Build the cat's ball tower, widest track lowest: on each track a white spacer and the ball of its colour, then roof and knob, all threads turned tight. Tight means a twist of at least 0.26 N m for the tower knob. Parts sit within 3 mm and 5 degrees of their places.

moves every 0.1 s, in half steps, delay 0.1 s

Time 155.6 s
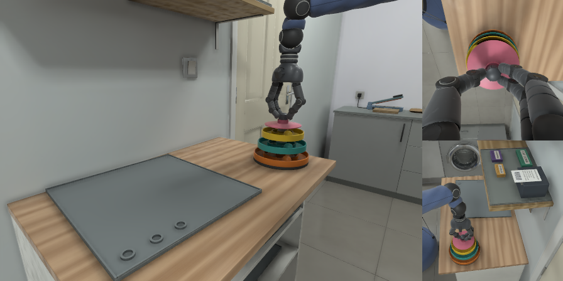C515 R567534469499600500430499571023t500475676i515521676m485522677e671427445

R502500496t500497500i500505500m500504500
R502496496t500488500i500516501m500515500
R501488498t500476500i500528501m500526500
R499470497t500481500i500524501m500521500
R501454494t500490500i500511500m500510500
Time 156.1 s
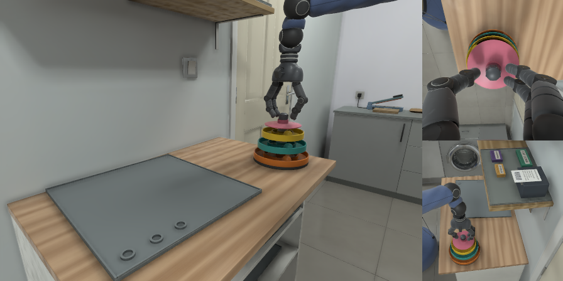C515 R567532469499600500430499572067t500455676i515545677m485544678e672426444

R509444482505500503500i500501500
R520444470511500506500i500498501e546484477
R532456456520500508500
R537470445526500511500
R540482440529500513500
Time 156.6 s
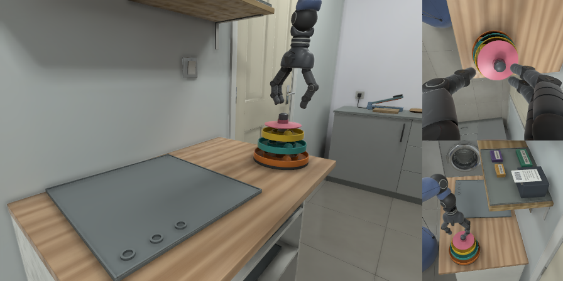C515 R574520460492598516431483570071t500453676i515546678m485546678e685424438

R542486441529500513500e584524472
R539488442529500513500e577524472
R538490443525500513500e571524472
R531492453518500509500e553522480
R522492466509500505500
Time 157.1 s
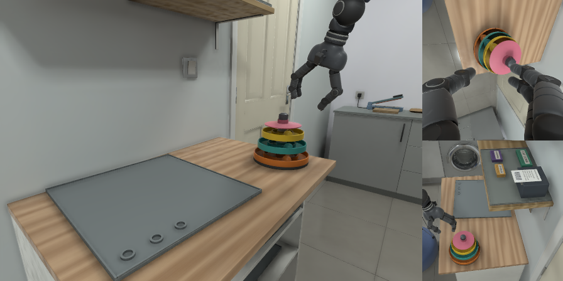C515 R583518448481591538434460564071t500453676i515546678m485546678e703428431

R509494482
hold
R499498497
hold
hold
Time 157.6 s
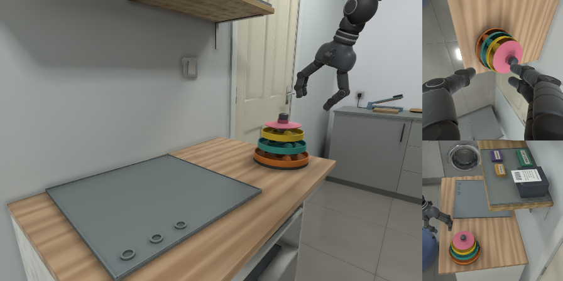C515 R584518447481591538434460564071t500453676i515546678m485546678e705429430

hold
hold
hold
hold
hold
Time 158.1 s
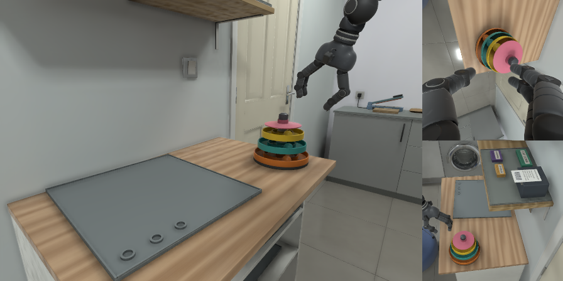C515 R584517447481591538434460564071t500453676i515546678m485546678e705429430

hold
hold
hold
hold
hold
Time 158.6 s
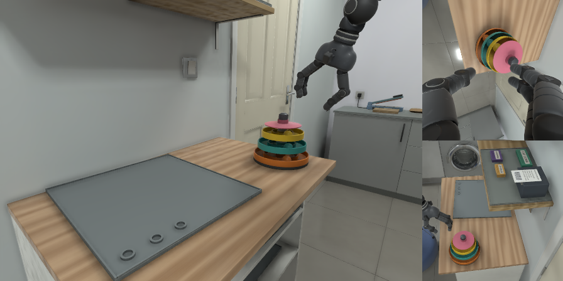C515 R584517447481591538434460564071t500453676i515546678m485546678e705429430

done
